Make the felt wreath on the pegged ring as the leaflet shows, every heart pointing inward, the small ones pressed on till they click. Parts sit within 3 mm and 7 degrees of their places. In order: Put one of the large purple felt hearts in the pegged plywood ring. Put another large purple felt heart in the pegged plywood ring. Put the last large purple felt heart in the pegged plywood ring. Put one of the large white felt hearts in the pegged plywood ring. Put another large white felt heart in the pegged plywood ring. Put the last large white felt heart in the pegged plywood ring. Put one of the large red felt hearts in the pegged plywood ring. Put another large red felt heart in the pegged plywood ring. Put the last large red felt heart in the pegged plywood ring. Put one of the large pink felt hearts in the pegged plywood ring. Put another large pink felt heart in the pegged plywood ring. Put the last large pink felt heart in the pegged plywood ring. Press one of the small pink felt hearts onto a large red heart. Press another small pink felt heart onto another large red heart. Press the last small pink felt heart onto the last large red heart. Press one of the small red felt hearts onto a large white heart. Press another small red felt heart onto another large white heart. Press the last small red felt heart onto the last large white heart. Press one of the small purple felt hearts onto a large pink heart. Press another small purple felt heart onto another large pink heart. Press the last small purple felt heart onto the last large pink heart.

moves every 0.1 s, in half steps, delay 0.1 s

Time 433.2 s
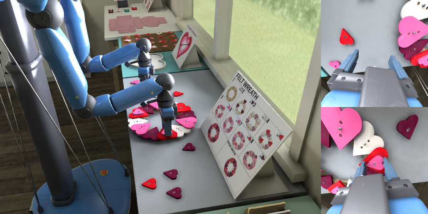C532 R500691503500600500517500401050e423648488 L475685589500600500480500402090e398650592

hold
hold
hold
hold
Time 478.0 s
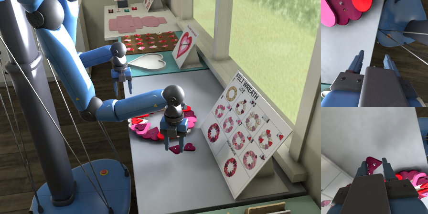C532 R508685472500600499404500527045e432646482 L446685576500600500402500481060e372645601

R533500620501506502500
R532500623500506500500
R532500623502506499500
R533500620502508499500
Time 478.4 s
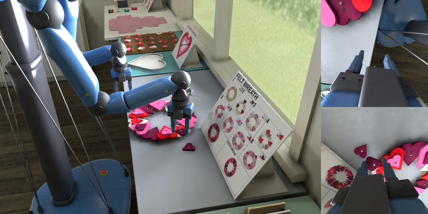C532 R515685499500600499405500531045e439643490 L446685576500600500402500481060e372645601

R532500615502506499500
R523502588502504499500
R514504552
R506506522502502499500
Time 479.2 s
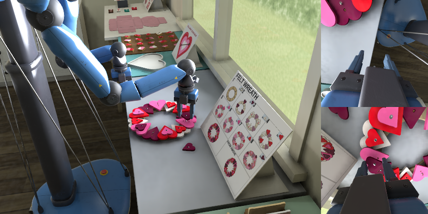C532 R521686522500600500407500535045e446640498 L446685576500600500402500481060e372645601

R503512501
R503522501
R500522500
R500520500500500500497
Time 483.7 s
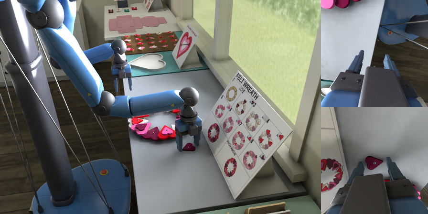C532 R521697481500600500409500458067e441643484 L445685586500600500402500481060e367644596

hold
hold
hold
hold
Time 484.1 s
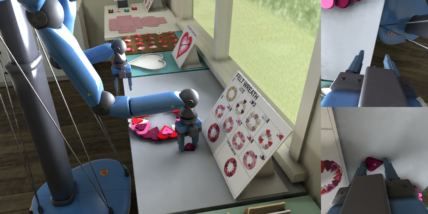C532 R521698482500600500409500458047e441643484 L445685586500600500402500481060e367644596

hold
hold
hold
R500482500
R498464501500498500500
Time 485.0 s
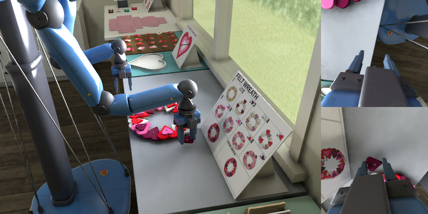C532 R518687487501600500414500449045e439644486 L445685586500600500402500481060e367644596

R459486605500450500500
R458498607501450502500
R457502606501450502500
R457500606501448502500
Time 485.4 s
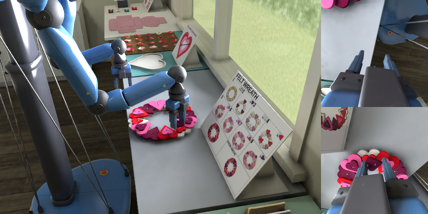C532 R509685510500600500439500421045e433645492 L445685587500600500402500481060e367644596

R457500606500448500500
R457500606500450500500
R458500607501450502500
R460500606501450502500
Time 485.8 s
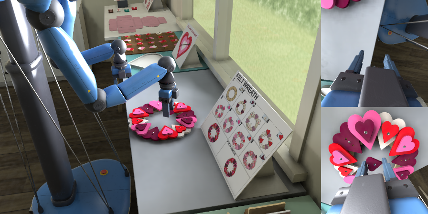C532 R500685534500600499474499403045e431645498 L445685586500600500402500481060e367644596

R459500605503450501500
R459500600503452501500
R470502575500464500500
R483502547500478500500
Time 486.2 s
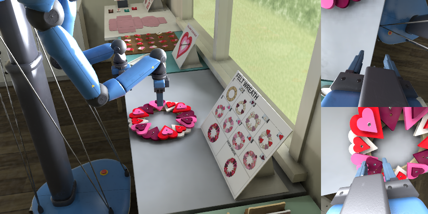C532 R491685556500600500511500401045e431644506 L445685586500600500402500481060e367644596

R493504520
R499506505503498501500
hold
hold
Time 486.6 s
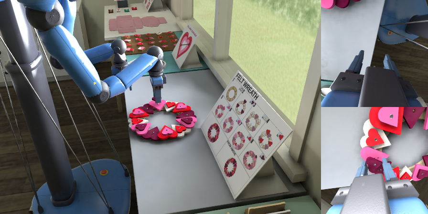C532 R489686560500600500518500402045e431643507 L445685586500600500402500481060e367644596

hold
R504512500
R506522499
R504522500
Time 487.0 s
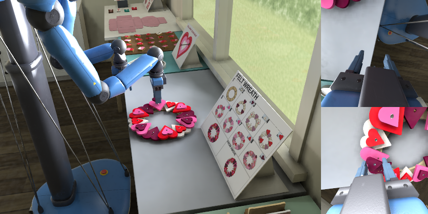C532 R490688560500600500517500402045e431643507 L445685587500600500402500481060e367644596

R502522499500498500497
R500522500
R499528498
R499526498
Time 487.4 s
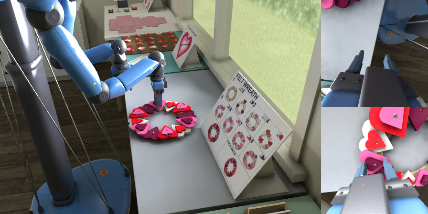C532 R490692561500600500518500402049e431643507 L445685586500600500402500481060e367643596

R501524497 L503500501
R499510498498502501490
R499498498
R499494498
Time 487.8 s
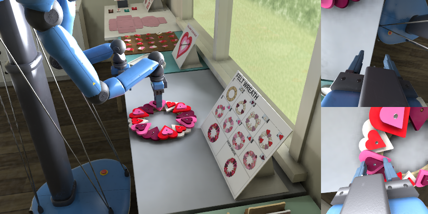C532 R490692561500600500518500402050e431644507 L445685586500600500402500481060e367644596

hold
hold
hold
hold
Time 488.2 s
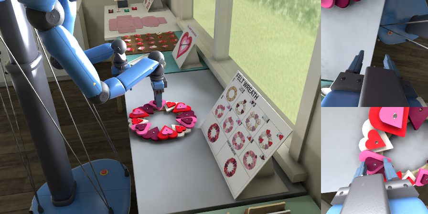C532 R490691560500600500518500402050e431643507 L445685586500600500402500481060e367644596

hold
R502502499
R502506499500500500510
hold
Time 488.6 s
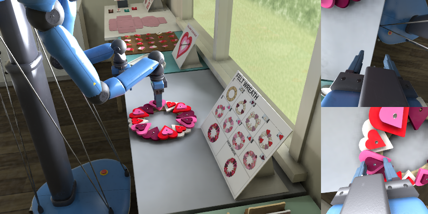C532 R490691560500600500518500402050e431643507 L445685587500600500402500481060e367644596

R499502498
hold
hold
hold
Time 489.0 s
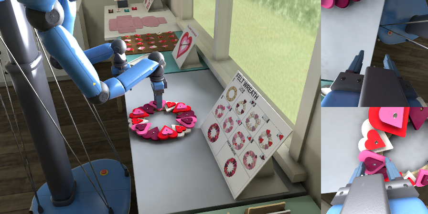C532 R490692560500600500518500402060e431643507 L445685586500600500402500481060e367644596

R500496500
R500480500
R499466498
R494468482
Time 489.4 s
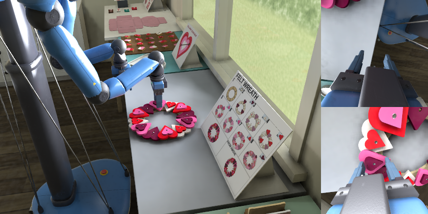C532 R490689560500600500518500402060e431643507 L445685586500600500402500481060e367644596

R489478460
R481490423
R472496392500498500533
R468500377
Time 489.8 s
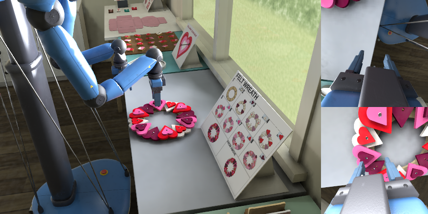C532 R487685548500600500518500402060e424647497 L445685587500600500402500481060e367644596

R467502376498500501500
R467502376
R468500377
R467500376
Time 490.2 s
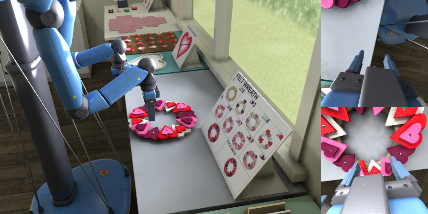C532 R480685520500600501518501402093e409649485 L445685586500600500402500481060e367644596

R467502376
R469502375
R469500375
R467500376
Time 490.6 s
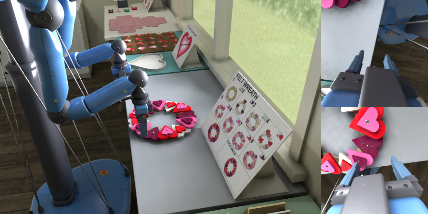C532 R473685492500600501518501402093e395649484 L445685586500600500402500481060e367644596

R468502377
R468502377
R469500375
R469500375
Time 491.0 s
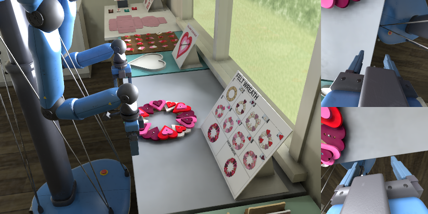C532 R465685465500600501518501402093e393648490 L445685587500600500402500481060e367644596

R469500375
R468502373
R471500378
R477500409
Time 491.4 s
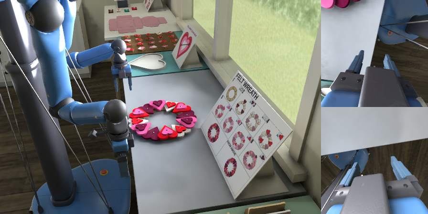C532 R459685441500600501518501402093e401649490 L445685587500600500402500481060e367644596

R486500444
R494500473
R498500492
hold
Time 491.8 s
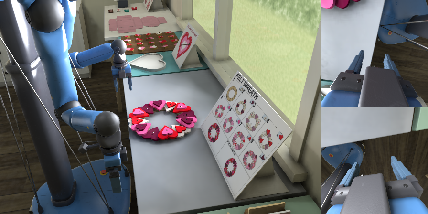C532 R456685427500600500518500402093e406650485 L445685586500600500402500481060e367644596

hold
hold
hold
hold
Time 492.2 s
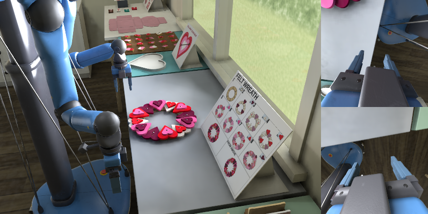C532 R456685427500600500518500402093e406650485 L445685586500600500402500481060e367644596

hold
hold
hold
hold
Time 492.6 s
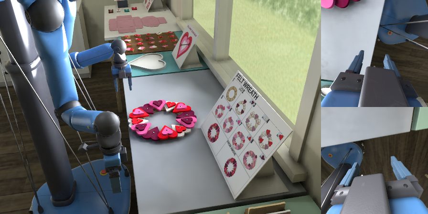C532 R456685427500600500518500402093e406650485 L445685586500600500402500481060e367644596

hold
hold
hold
hold
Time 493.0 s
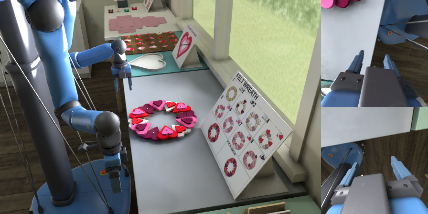C532 R456685427500600500518500402093e406650485 L445685586500600500402500481060e367644596

done
